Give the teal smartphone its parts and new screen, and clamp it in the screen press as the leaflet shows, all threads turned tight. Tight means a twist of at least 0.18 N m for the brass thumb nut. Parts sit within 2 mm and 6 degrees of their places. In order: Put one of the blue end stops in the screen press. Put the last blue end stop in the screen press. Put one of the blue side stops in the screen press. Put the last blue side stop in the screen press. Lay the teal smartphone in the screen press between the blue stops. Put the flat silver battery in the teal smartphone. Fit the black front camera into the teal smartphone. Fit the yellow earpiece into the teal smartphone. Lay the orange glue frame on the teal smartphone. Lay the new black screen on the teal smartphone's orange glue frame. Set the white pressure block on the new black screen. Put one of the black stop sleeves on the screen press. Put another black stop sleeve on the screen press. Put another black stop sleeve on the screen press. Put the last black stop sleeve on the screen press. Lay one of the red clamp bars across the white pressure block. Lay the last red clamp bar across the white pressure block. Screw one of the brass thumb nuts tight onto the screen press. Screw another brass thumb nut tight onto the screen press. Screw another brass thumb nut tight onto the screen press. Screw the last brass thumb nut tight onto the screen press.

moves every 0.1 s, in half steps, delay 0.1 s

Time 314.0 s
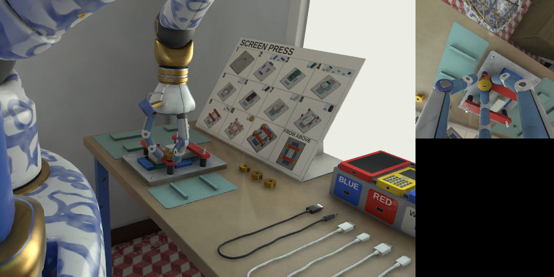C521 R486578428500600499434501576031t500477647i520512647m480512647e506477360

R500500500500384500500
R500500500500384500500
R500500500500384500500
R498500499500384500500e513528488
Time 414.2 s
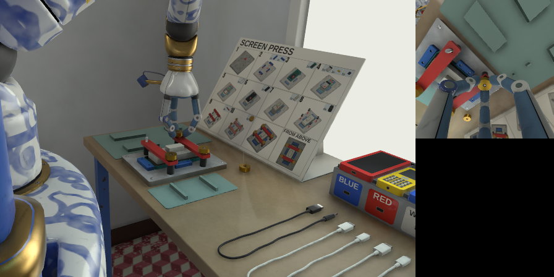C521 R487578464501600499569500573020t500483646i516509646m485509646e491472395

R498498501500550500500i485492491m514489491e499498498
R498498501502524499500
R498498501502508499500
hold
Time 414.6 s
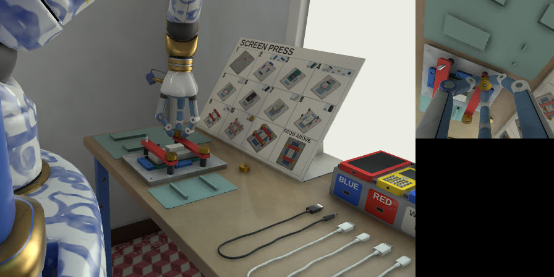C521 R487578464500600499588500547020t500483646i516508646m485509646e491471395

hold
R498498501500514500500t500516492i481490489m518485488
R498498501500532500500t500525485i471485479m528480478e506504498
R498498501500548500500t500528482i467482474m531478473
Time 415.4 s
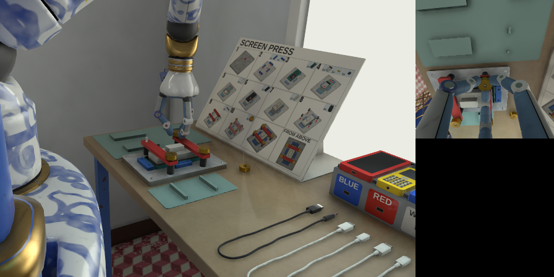C521 R486578464500600499600500496018t500484646i516508646m486511646e491471396

R499496502500548500500e501500498
R499498502500540500500e508504493
R501498502502534499500i465485474m529475474
R501498504502532499500m529481475
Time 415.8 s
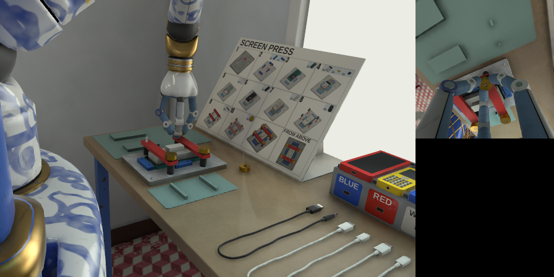C521 R486578463499600500593501464017t500484645i518506646m486505645e492472395

R501498504500530500500
R501498504500526500500
R501498504500524500500m530483476
R501498504500522500500
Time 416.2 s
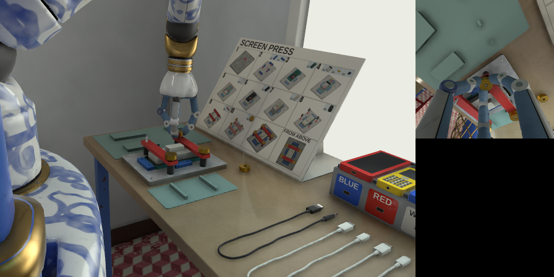C521 R486578464499600500584500445017t500485645i518507646m486505645e491471395

R503498503500520500500
Rt500526484i462487473
hold
hold
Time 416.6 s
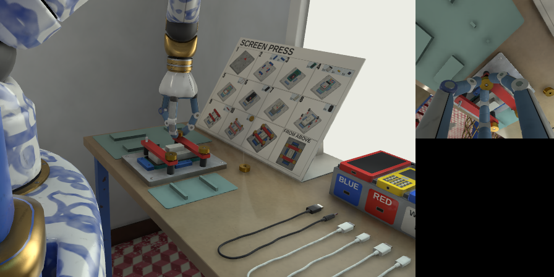C521 R486578463499600500578500437017t500485645i519506646m487507645e490470396

R504498505502510499500
R504498505502518499500t501525484i461489473
R503498503500520500500
R505498503501518502500
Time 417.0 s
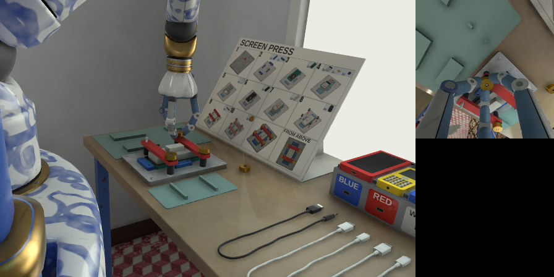C521 R486578464500600500572501431017t500486645i519506646m487508645e489469396

R505498503501518502500t501525485i459490472
R505498503500516500500
R505498503500512500500
R505498503500508500500t501524485i458492472m526477476
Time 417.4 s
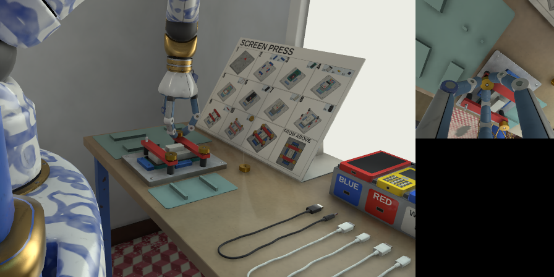C521 R485578464499600500564501423017t500486645i520505646m488510645e488469396

Rt501524485m526476476
Rt501524485i458493472
Rt501524485i458493471m527475475
Rt501524485m529475474
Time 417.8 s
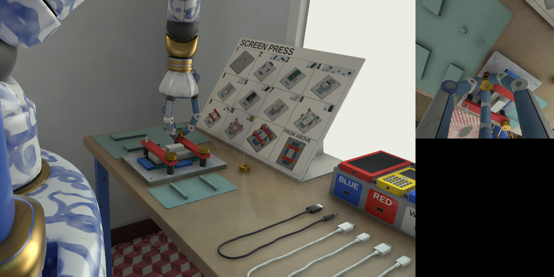C521 R486578464499600500562501422017t500486645i517505645m486510646e488469397

Rt501519489i467492479m524480482
Rt500507497i489497495m509492495
Rt500499500i501500500m501500500
Rt500499500i501501500m500501500
Rt500499500i501502500m499501500
Rt500499500i501502500m498501500
Rt500498499i502503499m497501499
Rt500498499m498501500
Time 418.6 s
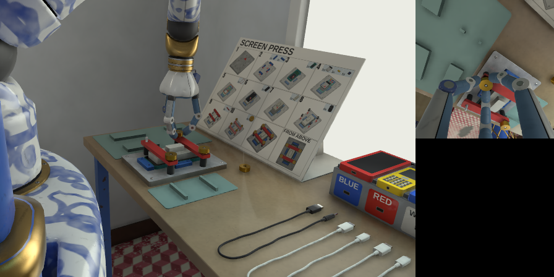C521 R486578464499600500562501422023t500483646i520506646m483512646e488469397

Ri500501500m499500500
Rt500498500i500501500m499500500
Rt500497501i499502501m499499500
Rt500497501i499503501
Rm499499500
Rt500498501i500502501
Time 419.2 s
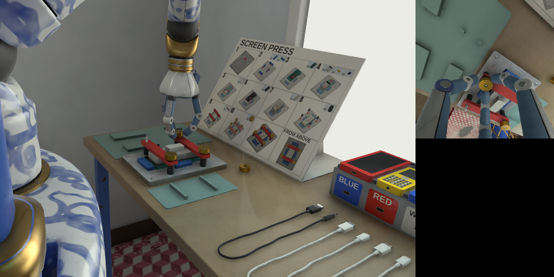C521 R486578464499600500562501422029t500478646i520510646m481512646e488469397

hold
R500500500500496500500i500501500
R500500500500474500500
R502500499500448500500
R502500499500428500500
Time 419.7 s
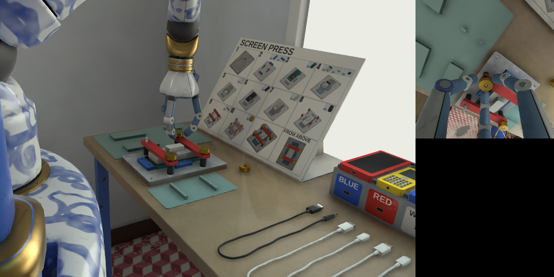C521 R486578464499600500568501427030t500477647i520512647m480511646e489469396

R502500499502422499500
R499500498500436500500
R500500500500456500500
R500500500500478500500
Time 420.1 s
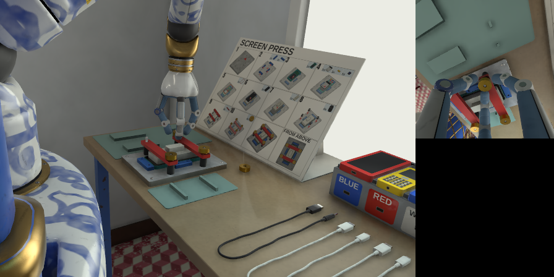C521 R486578464499600500595501470030t500477647i520512647m480511646e493473395

hold
R500498500500500500500
hold
R500500500t500503500i498499500m501499501
Rt500505500i496498500m503498501
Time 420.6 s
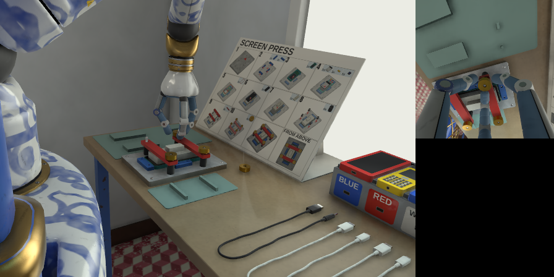C521 R486578464499600500598501480030t500477647i520512647m480511646e493473394

Rt500505500m504498500
Rt500505500i496497500m505497500
Rt500505500i496497500m505497500
Rt500506497i492496496m508495496
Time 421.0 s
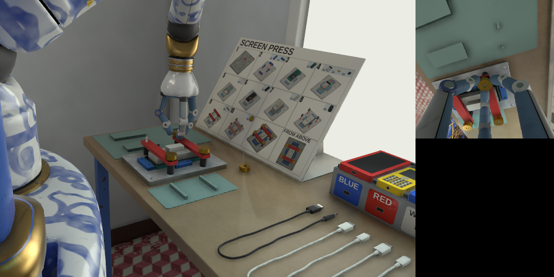C521 R486578464499600500598501480022t500482647i517510647m483510647e493473394

Rt500517490i479488486m521488486
Rt500526483i468482475m532481474
Rt500528482i467481473m533480472
Rt500527483
Ri469480474m532480473
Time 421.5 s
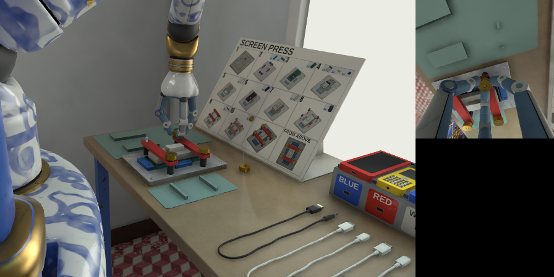C521 R486579464499600500598501479018t500484646i514510645m485509646e493473394

hold
hold
hold
hold
R498496501i470479474
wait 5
R500496500500506500500
R500496500500516500500
R498496501500522500500
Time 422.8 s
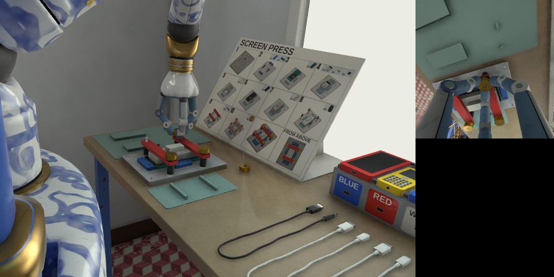C521 R486578464499600500597501476018t500484646i514510645m486510646e493473394

R498496501500526500500
R498496501500526500500m530478473
R499496502500524500500
R499496502502522499500i467482474m528476474
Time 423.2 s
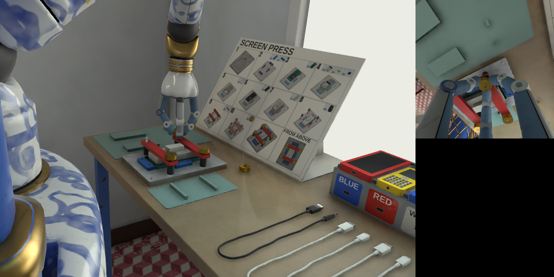C521 R486579464499600499591501459018t500484646i516507646m488512645e492472395

R499496502502520499500
R499496502500516500500i466484474m526474475
R499496504500512500500
R499496504500508500500i465485474m524472475
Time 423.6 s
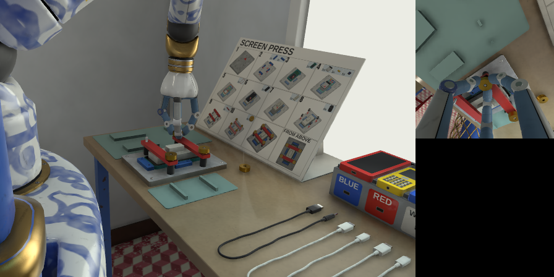C521 R486579463499600500585501448018t500484646i518506646m489513645e491471395

R499496504500506500500
Ri464486474m524471475
hold
Rt501527483i464487474m523470475
hold
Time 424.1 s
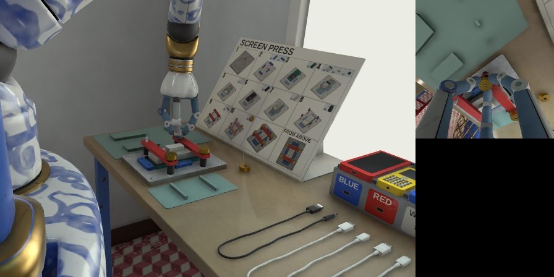C521 R486579463499600500584501445018t500484646i517506646m489513645e491471395

Rt501521488i471490482m521477481
Rt500507497i489496496m507492496
Rt500499500i501500500m499500500
Rt500499500m499500500
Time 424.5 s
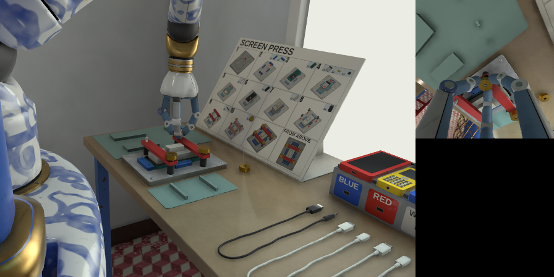C521 R486578464499600500584501445020t500483646i518506646m489514646e491471395

R501498502t500498499i501500499m499499499
Rt500498500i502501500m499499499
Rt500494500i504503500m496500499
Ri503504501m493499500
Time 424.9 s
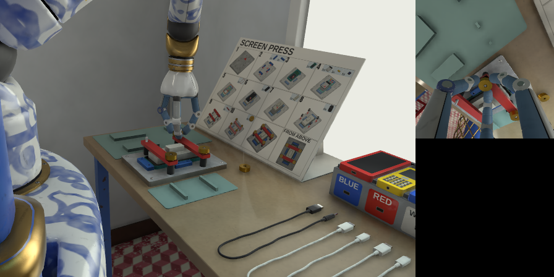C521 R486578464499600500583501445026t500480646i520507646m486516646e491471395

Ri502504500m493499500
Rt500498501m495498501
R500496500i500502500
R501480498
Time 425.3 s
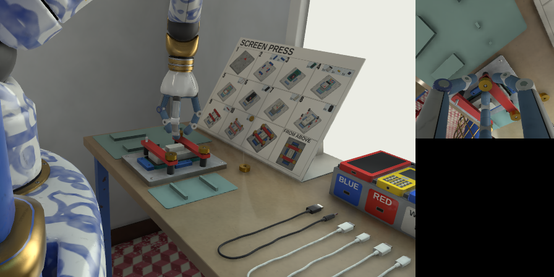C521 R486578464499600500583501445035t500475647i522511646m478514646e491471396

R507464496500496500500m500499500
R525462486500476500500
R547472477500452500500
R556490470500432500500
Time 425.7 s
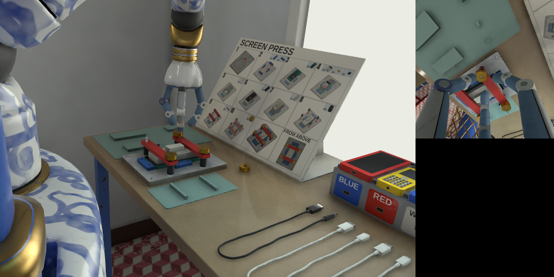C521 R490571462499600500590501455035t500475647i522512646m478513646e491468392

R558506470500420500500
R554512473502414499500
R551512474502412499500
R547512475499412498500
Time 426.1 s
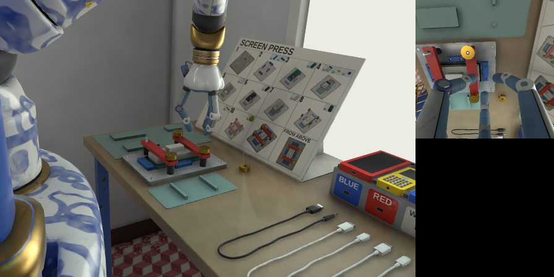C521 R502572456499600500599500514035t500475647i522512646m478513646e498473383

R547512475499412498500
R547512475500412500500
R546512473500412500500
R551512474500410500500
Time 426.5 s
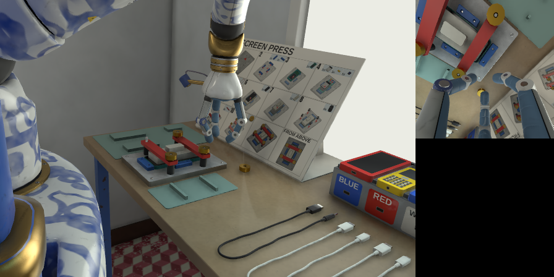C521 R512575450500600500570500571035t500475647i522512646m478513646e505479376

R556516470500414500500
R556524470500424500500
R553532473500438500500
R535534483500464500500
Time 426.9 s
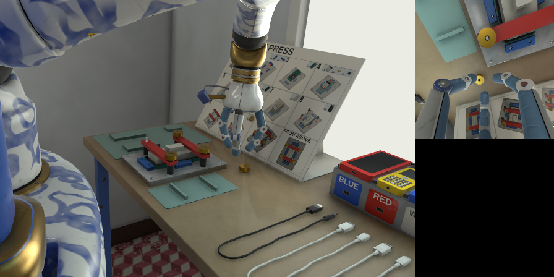C521 R524579444500600500518500598035t500475647i522512646m478513646e510487369

R514532491
R501518498
hold
hold
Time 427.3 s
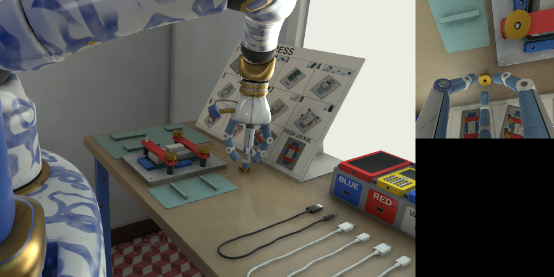C521 R527585442500600500508500600035t500475647i522512646m478513646e512492368

R500500500
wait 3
R500508500
R500518500
R500520500
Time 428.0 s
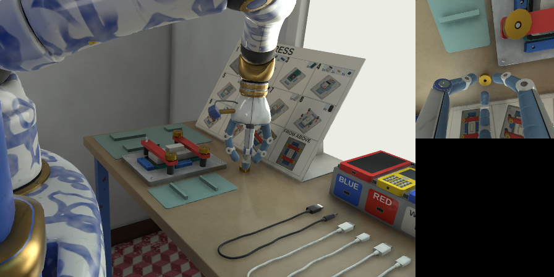C521 R527585442500600500508500600035t500475647i522512646m478513646e512492368

R498516501
R500510500
hold
hold
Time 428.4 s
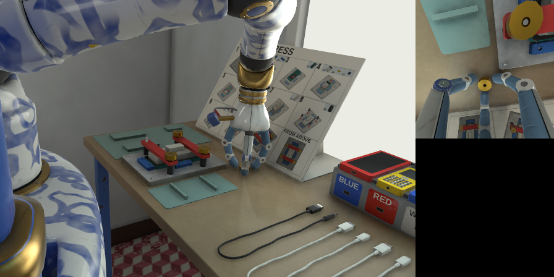C521 R527589442500600500508500600035t500475647i522512646m478513646e512494369

hold
Rt500506499i496498500m504498500
hold
Rt500505500i496498500m504498500
Rt500504500i496498500m504497500
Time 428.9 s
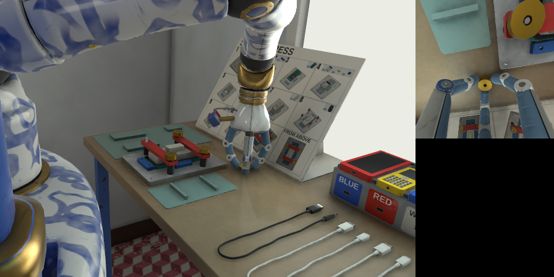C521 R527589442500600500508500600027t500480646i519511646m481511647e512494369

Rt500504500i496498500m504497500
Rt500505500i496498500m504497500
Rt500502499i497499499m502499499
Rt500505497i493496496m507496496
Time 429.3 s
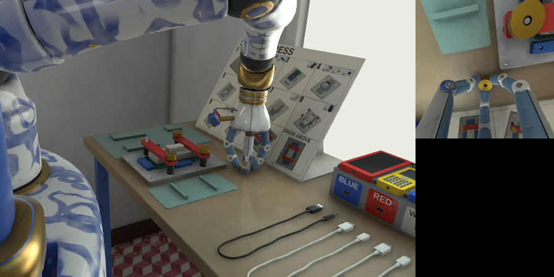C521 R527589442500600500508500600022t500483647i517510647m483510647e512494369

Rt500508496i489493494m511494494
Rt500508496m511494494
R498488501
R498468501m510495495
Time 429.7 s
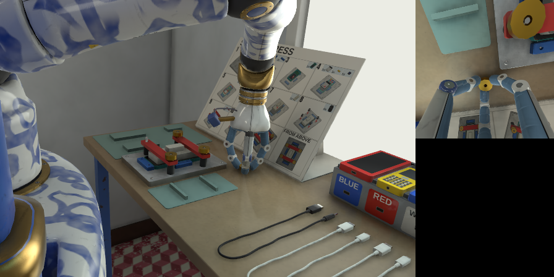C521 R527589442500600500508500600020t500483646i516509646m484509646e512494369

R496448501
R490434503
R476434505500484500500
R456446507500458500500
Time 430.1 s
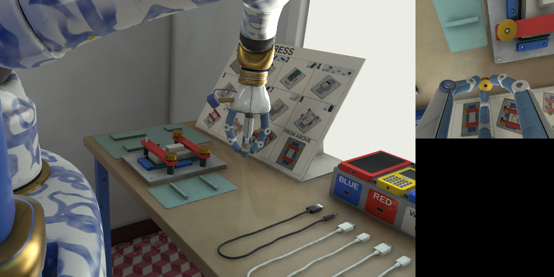C521 R525577443500600500507500600020t500483646i516509646m484509646e510488368

R444464509500432500500
R440484508500416500500
R442496507500410500500
R444498509498408501500e506516505
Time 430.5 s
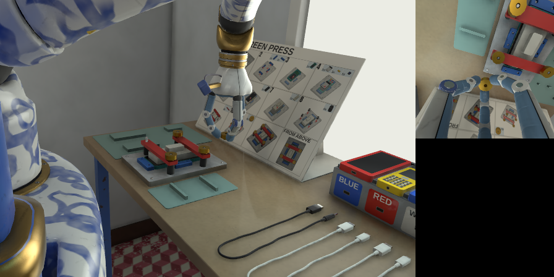C521 R514571445501600501456500590020t500483646i516509646m484509646e509484366

R449498509498408501500
R450500509499408502500
R452500506501408502500
R452500506501408502500
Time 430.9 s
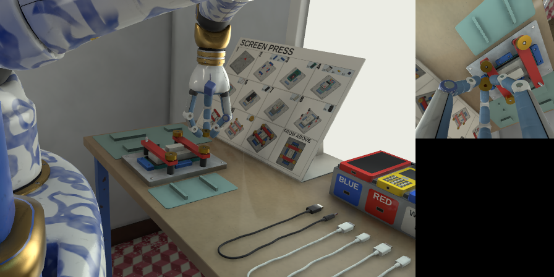C521 R502571447500600500409500541020t500483646i516509646m484509646e510487368

R454500508500408500500e496496516
R452500508500408500500e493488519
R452498508500408500500
R452498508500408500500
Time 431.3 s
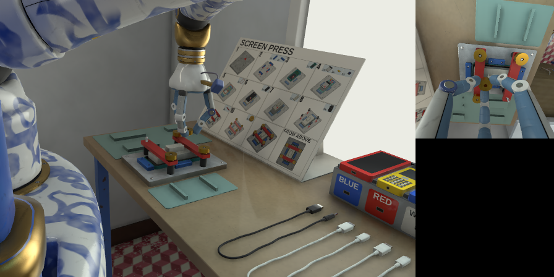C521 R492571448501600500404501473020t500483646i516509646m484509646e509487371

R448500508500408500500e494498523
R444500509500408500500e489490526
R438498510499408502500i489493494m510496496e490498530
R432498510499412502500e494510535
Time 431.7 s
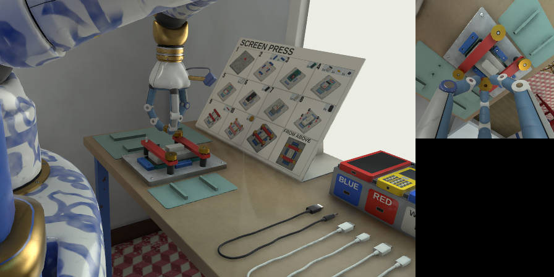C521 R480571450501600500443501418020t500483646i516509646m484509646e508487376

R438506509500430500500e495512533
R460518506502460499500e495506525
R480518504501484502500e494498514
R494508502
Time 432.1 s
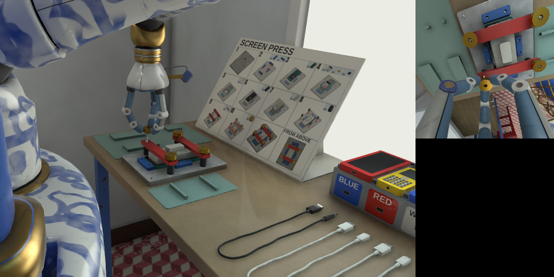C521 R469573452501600500482501402020t500483646i516509646m484509646e507488382

hold
hold
R500500500500500500500
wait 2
R500502500
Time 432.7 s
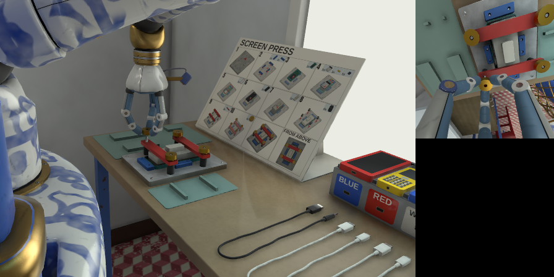C521 R469574452500600500483500401020t500483646i516509646m484509646e506488383

hold
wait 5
R498502501t500510495i485491491m514493492
R499504502t500511495i484490491m515493492
R499508502
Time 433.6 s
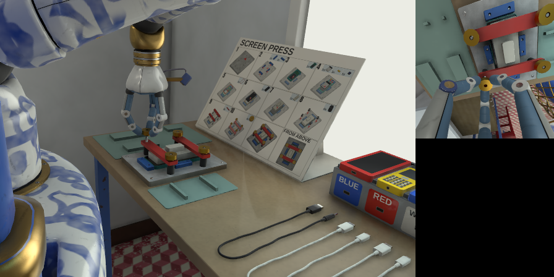C521 R469574452500600500483500401020t500483646i516509646m484509646e507488383

R499510502
R500512500
R500514500
R500510500499510498500
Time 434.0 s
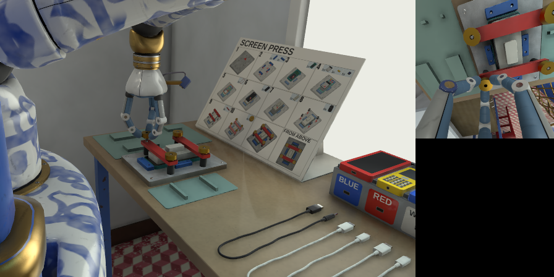C521 R469576452500600500483500401019t500484646i516509646m485509646e507489384

R500502500499526498500
R500500500500548500500
R502502501500568500500
R502502499500588500500e492486502
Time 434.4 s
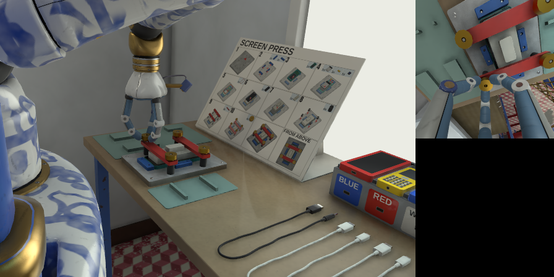C521 R469577452501600500465500406019t500484646i517508646m485510646e506488385

R502500499500604500500t500509496i484493492m512491494
R502500499500612500500t500511495i482493491m513490493
R500500500500612500500
R500502500500612500500e487476504
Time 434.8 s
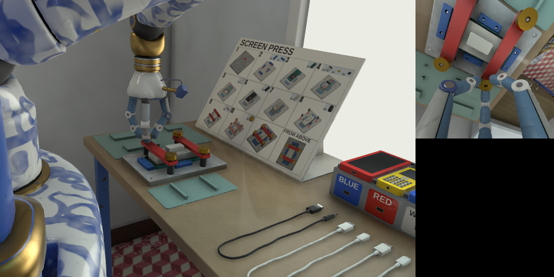C521 R469577452500600500411500454019t500484646i516508646m485510646e504483385

R500502500500612500500
R500500500500612500500
R499500498500612500500
R500500500500612500500
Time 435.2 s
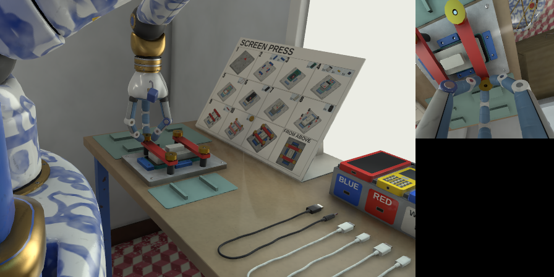C521 R469577452500600500406500535019t500484646i516509646m485508646e500477386

R500500500500612500500
R498500499500612500500
R498502499500612500500
R498500501500612500500m515493493
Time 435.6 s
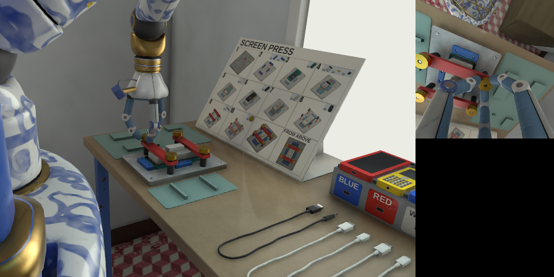C521 R469577451499600500462500593019t500483646i516509646m485508646e495470387

R498500501500612500500
R498502501500612500500
R498502501500612500500
R498500501500612500500
